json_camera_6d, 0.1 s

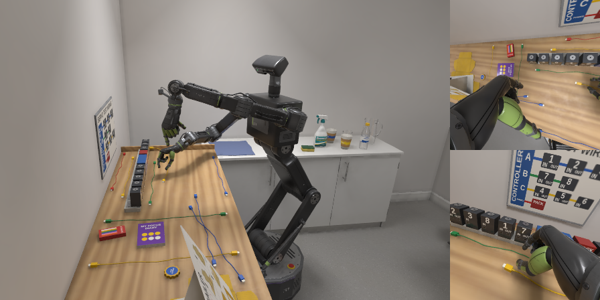R -337 91 1745, -25 95 -17, -94 -28 -20, 13, tips 15 27 125, 15 67 126, 6 44 74, -10 40 66, -21 39 60. L -225 -66 1467, 28 70 66, 57 -68 47, 71, tips 15 12 123, 15 -105 124, 6 -44 75, -10 -40 67, -21 -39 60. Base. Camera 781, 3 -94 -35
{"right": {"position": [-0.337, 0.091, 1.745], "rotation": [0.235, -0.108, -0.966, -0.940, -0.278, -0.197], "gripper": 0.013, "thumb": [0.015, 0.027, 0.125], "index": [0.015, 0.067, 0.126], "middle": [0.006, 0.044, 0.074], "ring": [-0.010, 0.040, 0.066], "little": [-0.021, 0.039, 0.060]}, "left": {"position": [-0.225, -0.066, 1.467], "rotation": [-0.775, -0.243, 0.584, 0.567, -0.675, 0.472], "gripper": 0.071, "thumb": [0.015, 0.012, 0.123], "index": [0.015, -0.105, 0.124], "middle": [0.006, -0.044, 0.075], "ring": [-0.010, -0.040, 0.067], "little": [-0.021, -0.039, 0.060]}, "base": [0.000, 0.000, 0.000]}

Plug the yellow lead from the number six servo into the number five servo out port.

{"right": {"position": [-0.330, 0.111, 1.744], "rotation": [0.161, -0.156, -0.975, -0.966, -0.226, -0.123], "gripper": 0.013, "thumb": [0.015, 0.027, 0.125], "index": [0.015, 0.066, 0.126], "middle": [0.006, 0.044, 0.074], "ring": [-0.010, 0.040, 0.066], "little": [-0.021, 0.039, 0.060]}, "left": {"position": [-0.225, -0.066, 1.467], "rotation": [-0.775, -0.243, 0.584, 0.567, -0.675, 0.472], "gripper": 0.071, "thumb": [0.015, 0.012, 0.122], "index": [0.015, -0.106, 0.123], "middle": [0.006, -0.044, 0.075], "ring": [-0.010, -0.040, 0.066], "little": [-0.021, -0.039, 0.060]}, "base": [0.000, 0.000, 0.000]}
